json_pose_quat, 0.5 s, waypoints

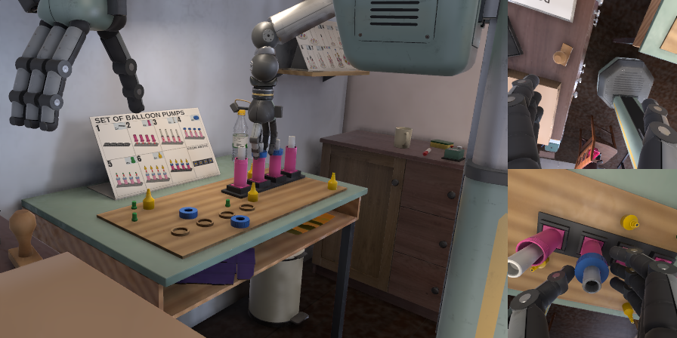R 480 -384 116, 0 -1 -100, 16 -99 1, 45, tips 0 -32 145, 23 30 146, 0 31 146, -23 30 146. L 333 353 323, 0 0 -100, 0 -100 0, 126, tips 0 76 145, 23 -74 147, 0 -74 147, -23 -74 147. Base. Camera -74 724 398, 44 -86 -26, -88 -47 5
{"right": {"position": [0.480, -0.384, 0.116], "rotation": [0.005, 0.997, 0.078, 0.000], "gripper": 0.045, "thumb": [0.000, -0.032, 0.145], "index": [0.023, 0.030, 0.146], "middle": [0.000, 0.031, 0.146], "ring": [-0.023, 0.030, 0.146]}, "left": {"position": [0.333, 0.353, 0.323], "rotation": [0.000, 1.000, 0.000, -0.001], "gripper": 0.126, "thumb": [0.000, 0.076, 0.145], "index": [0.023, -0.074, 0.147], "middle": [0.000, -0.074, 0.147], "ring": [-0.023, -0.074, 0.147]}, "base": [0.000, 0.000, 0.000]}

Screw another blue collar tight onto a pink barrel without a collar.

{"right": {"rotation": [0.006, 0.988, 0.153, -0.003], "gripper": 0.023, "thumb": [0.000, -0.015, 0.141], "index": [0.023, 0.022, 0.145], "middle": [0.000, 0.022, 0.145], "ring": [-0.023, 0.021, 0.145]}}
